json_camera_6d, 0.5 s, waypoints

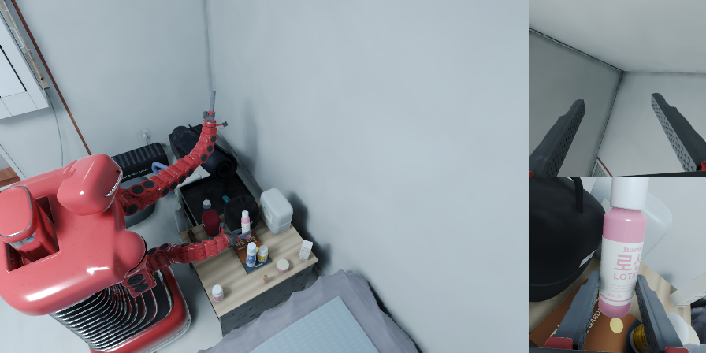R -100 284 1698, 64 -19 75, 77 18 -61, 41. L -269 -435 1717, 16 -95 -28, -8 -29 95, 80. Camera 2070, 6 -64 -76
{"right": {"position": [-0.100, 0.284, 1.698], "rotation": [0.017, -0.964, -0.264, 0.770, 0.181, -0.612], "gripper": 0.041}, "left": {"position": [-0.269, -0.435, 1.717], "rotation": [0.984, 0.126, 0.126, -0.085, -0.294, 0.952], "gripper": 0.080}}

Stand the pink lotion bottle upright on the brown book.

{"right": {"position": [-0.135, 0.341, 1.754], "rotation": [0.120, -0.688, -0.716, 0.718, 0.558, -0.416], "gripper": 0.032}, "left": {"position": [-0.269, -0.435, 1.717], "rotation": [0.984, 0.127, 0.127, -0.085, -0.292, 0.953], "gripper": 0.080}}
